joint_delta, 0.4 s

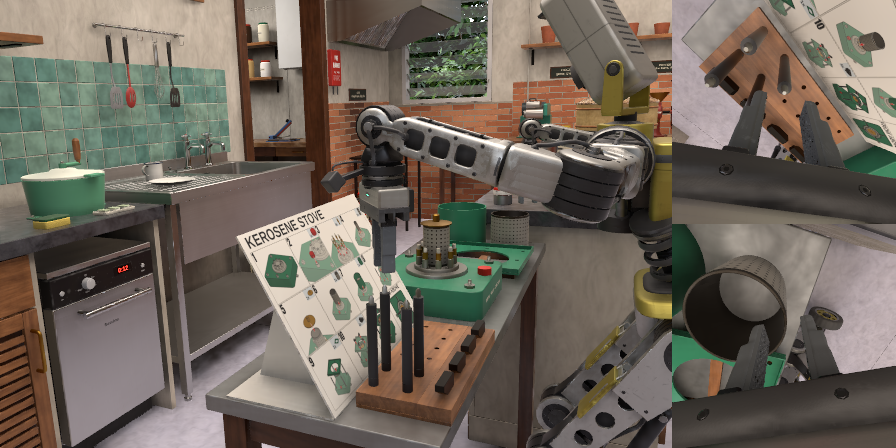R joints 128 103 -115 116 -92 104 75, 291 -465 912, 0 1 -100, -87 -49 0, 31. L joints 94 87 -78 92 91 -106 -136, 362 515 967, 0 1 -100, 62 -78 0, 32. Torso joints 334. Base. Camera 35 1324 1207, 44 -87 -20, -90 -44 -4

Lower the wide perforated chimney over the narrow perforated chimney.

R497502490499491490497500 L500500500500500501500500
